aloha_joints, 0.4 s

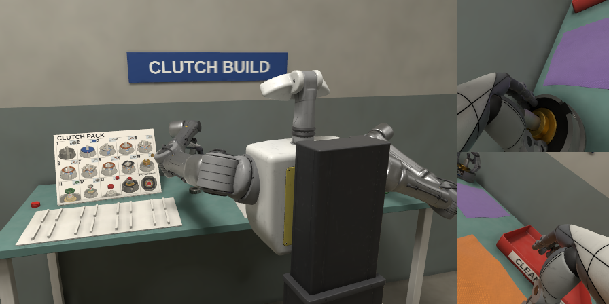R joints -15 62 35 136 68 -70 17, 470 -502 113, 28 5 -96, 95 15 29, 104, tips 9 -10 133, 25 112 135, 6 113 135, -11 113 131. L joints 77 25 -44 51 76 -67 -19, 854 76 64, 2 0 -100, -62 79 -1, 60, tips 12 -13 134, 26 -89 135, 7 -89 135, -11 -44 72. Torso joints 647. Base. Camera -757 542 564, 90 -36 -25, -37 -93 0
[1.344, 0.430, -0.772, 0.882, 1.319, -1.170, -0.334, 0.58, 0.012, -0.013, 0.134, 0.026, -0.089, 0.135, 0.007, -0.089, 0.135, -0.011, -0.044, 0.072, -0.264, 1.084, 0.615, 2.372, 1.179, -1.219, 0.289, 1.00, 0.009, -0.010, 0.133, 0.025, 0.112, 0.135, 0.006, 0.113, 0.135, -0.011, 0.113, 0.131, 0.647, 0.000, 0.000, 0.000]

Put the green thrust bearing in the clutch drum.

[1.343, 0.428, -0.773, 0.880, 1.318, -1.167, -0.336, 0.57, 0.013, -0.013, 0.134, 0.025, -0.090, 0.135, 0.007, -0.089, 0.135, -0.011, -0.044, 0.071, -0.346, 1.120, 0.836, 2.304, 1.311, -1.526, 0.347, 1.00, 0.009, -0.010, 0.133, 0.025, 0.112, 0.135, 0.007, 0.113, 0.135, -0.011, 0.113, 0.131, 0.648, 0.000, 0.000, 0.000]
